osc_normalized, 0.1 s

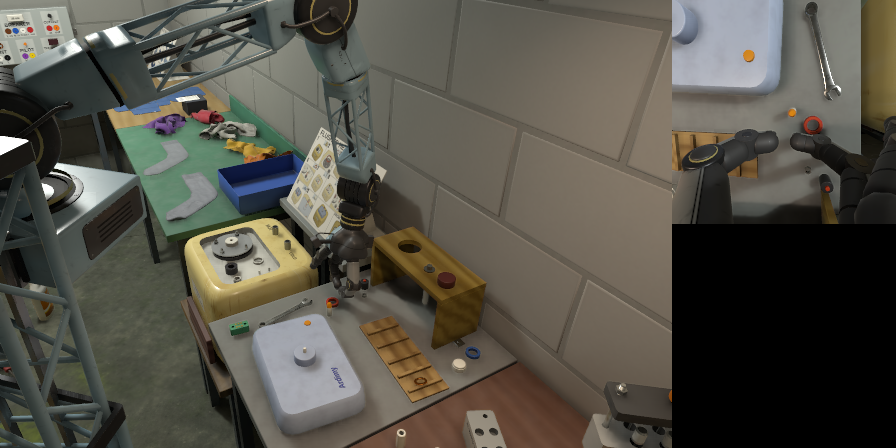R 509 -433 80, -23 10 -97, 81 56 -14, 13, tips 0 -19 158, 30 125 157, 0 17 160, -30 125 157. Camera -456 -644 878, 83 19 -52, 23 -97 0

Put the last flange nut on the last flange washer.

[-0.064, -0.091, -0.030, 0.022, 0.025, -0.104, 0.84, 0.000, 0.000, 0.000, 0.000, 0.000, 0.000, 0.000, 0.000, 0.000, 0.000, 0.000, 0.000]
